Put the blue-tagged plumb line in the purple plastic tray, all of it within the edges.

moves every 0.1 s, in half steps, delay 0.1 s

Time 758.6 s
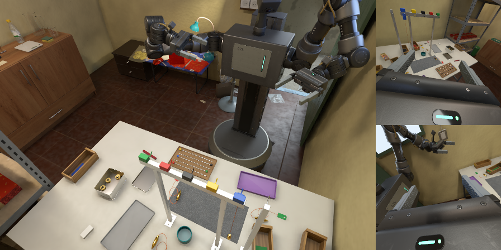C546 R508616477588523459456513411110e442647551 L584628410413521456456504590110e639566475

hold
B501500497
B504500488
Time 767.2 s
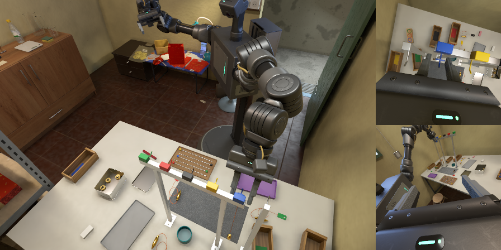C546 R447616542534523409406513468110e452647642 L525635312477587456411500545032e547587408

L500498502500500500497
hold
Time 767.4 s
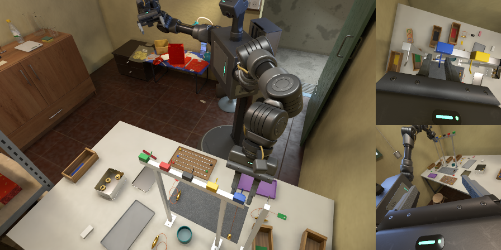C546 R447616542534523409406513468110e452647642 L525635312477587456411499545029e547587408

L500500500500500500497
hold
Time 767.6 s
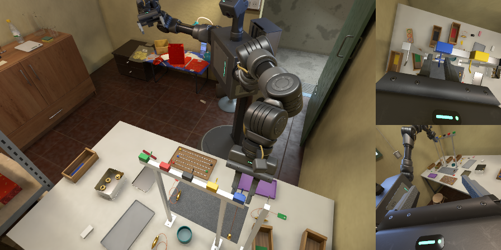C546 R447616542534523409406513468110e452647642 L525635312477587456411500545026e547587408

L502500500500500500497
hold
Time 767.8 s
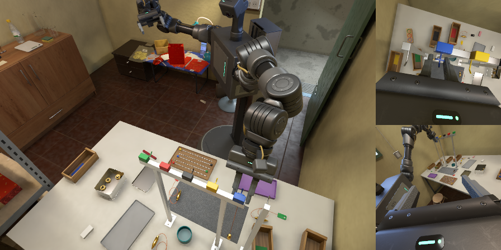C546 R447616542534523409406513468110e452647642 L525635312477587456411500545023e547587408

L500498500498500500497
hold
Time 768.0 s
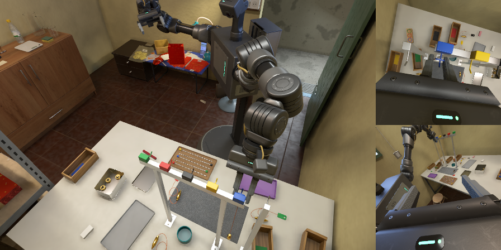C546 R447616542534523409406513468110e452647642 L525635312477587456411500545020e547587408

L500502500500500500497
hold
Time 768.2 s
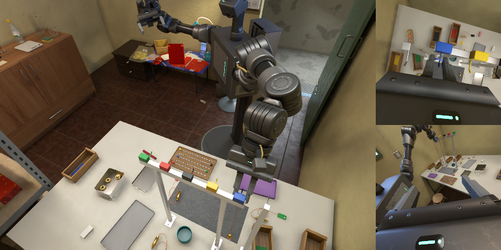C546 R447616543534523409406513468110e452647642 L525635312477586455411500545020e546587408

hold
L502502500500500500497
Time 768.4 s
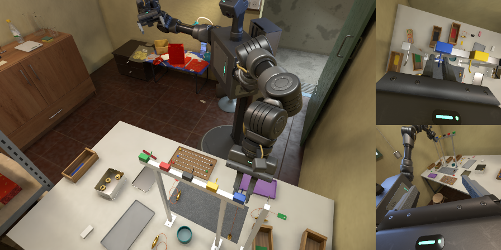C546 R447616542534523409406513468110e452647642 L525635312477586455411500545020e546586408

hold
hold
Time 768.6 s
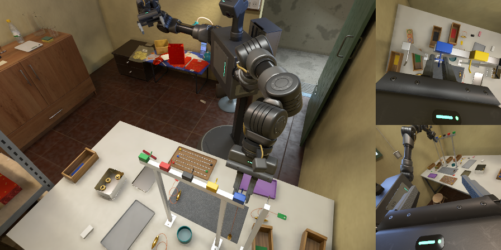C546 R447616543534523409406513468110e452647642 L525635312477586455411500545019e546586408

hold
L502500500
L502498500502500498500
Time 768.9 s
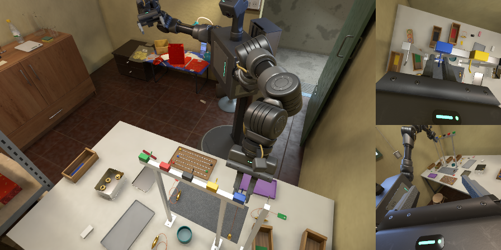C546 R447616543534523409406513468110e452647642 L525635312477586455411500545019e546586408

L503498505507500497500
L506496509511500496500
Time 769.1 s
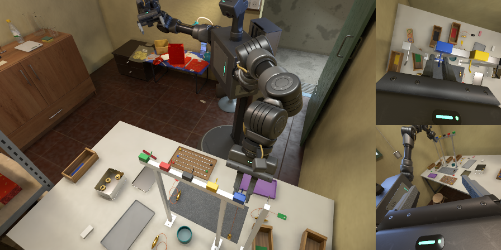C546 R447616543534523409406513468110e452647642 L525634313478587456411500545019e547587408

L507494514511500494500
L507490516512500492500
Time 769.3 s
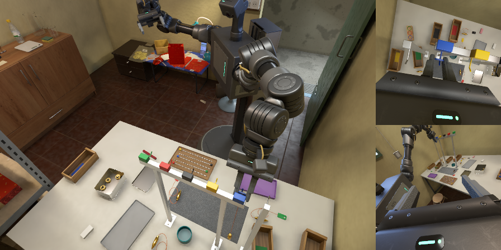C546 R447616542534523409406513468110e452647642 L526634314479589460411499545019e549587407

L507486516511500494500
L509482518511500496500
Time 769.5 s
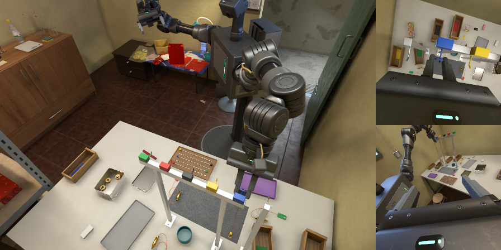C546 R447616542534523409406513468110e452647642 L526633315482591463411500545019e550588406

L514482523507500497500
L516478532505500497500
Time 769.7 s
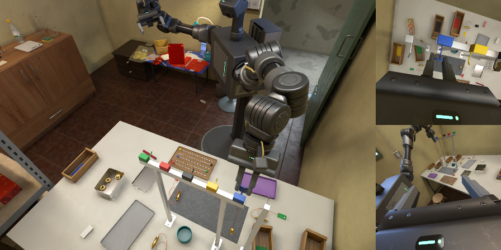C546 R447616542534523409406513468110e452647642 L527632317483593467411500545019e553588405

L519478557
L526480583502500498500
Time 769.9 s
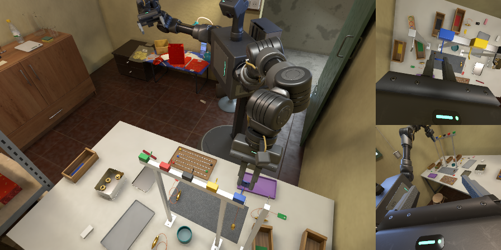C546 R447616542534523409406513468110e452647642 L529630320484593468411500545019e554586407

L532480606504500499500
L534484615507500497500
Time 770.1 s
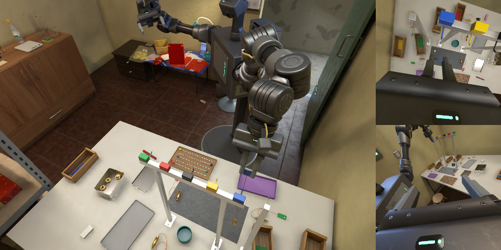C546 R447616542534523409406513468110e452647641 L532628330484593468411500545019e550580414

L534492615507500497500
L533500611507500495500e463464595
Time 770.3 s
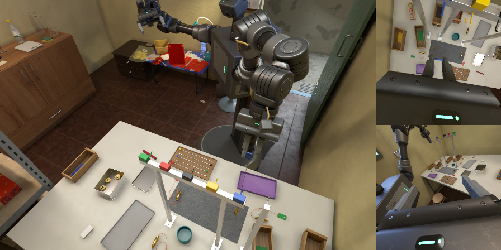C546 R447616543534523409406513468110e452647642 L535626342485594470411500545019e546574425

L531504608507500495500
L530506606507500495500
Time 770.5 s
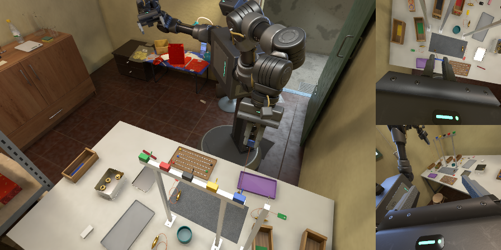C546 R447616542534523409406513468110e452647641 L539627353486595472411500545019e542570435

L527508601507500497500
L525510599507500497500
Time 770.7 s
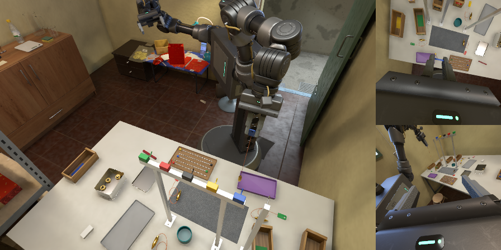C546 R447616542534523409406513468110e452647641 L542627363487595473411500545019e538568444

L523508588507500497500
L520506573
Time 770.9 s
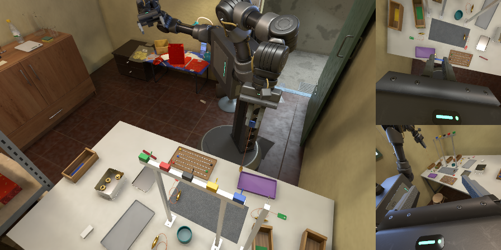C546 R447616542534523409406513468110e452647641 L544628373487596475411500545019e535567451

L514504544505500497500
L505502517
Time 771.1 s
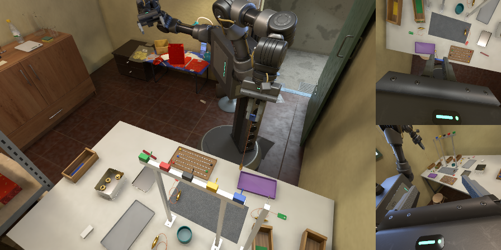C546 R447616543534523409406513468110e452647641 L546628380487596476411500545019e532567457

hold
hold
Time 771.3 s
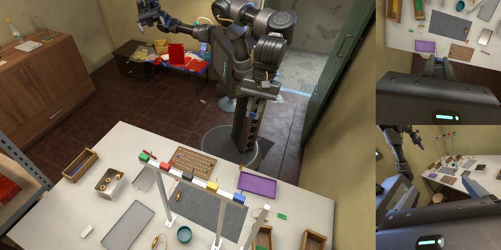C546 R447616543534523409406513468110e452647641 L546628381488596477411500545019e532567458

hold
hold
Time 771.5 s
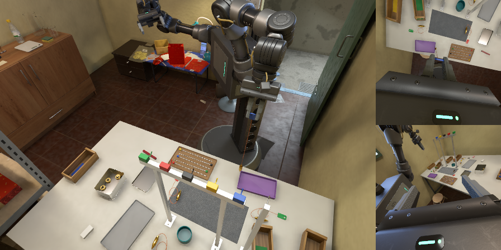C546 R447616542534523409406513468110e452647641 L546629381488597477411500545019e532567458

L502498502
hold
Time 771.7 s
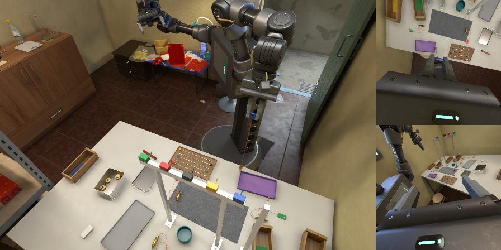C546 R447616543534523409406513468110e452647641 L546629381488597477411500545019e532567458

hold
hold
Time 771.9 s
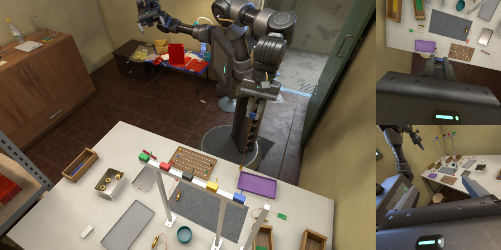C546 R447616542534523409406513468110e452647641 L546629381488597477411500545019e532567458

hold
hold
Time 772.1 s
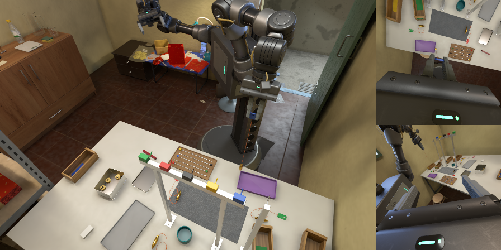C546 R447616542534523409406513468110e452647641 L546629381488597477411500545019e532567458

hold
L511516498
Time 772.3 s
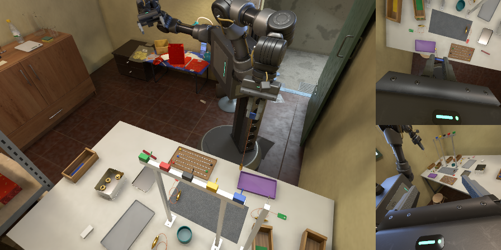C546 R447616542534523409406513468110e452647641 L546628381488597477411500545019e532567458

L520536494
L522554492
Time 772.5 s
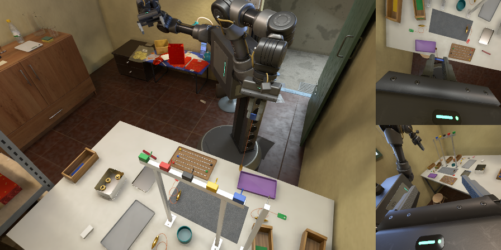C546 R447616543534523409406513468110e452647641 L547631381488597477411500545019e532567458

L520562492
L522562492e484514470
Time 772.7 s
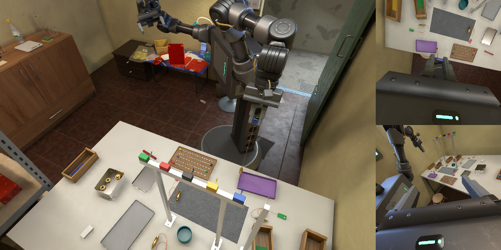C546 R447616542534523409406513468110e452647641 L550636380488597477411500545019e530568455

L524556493e492510470
L530544492
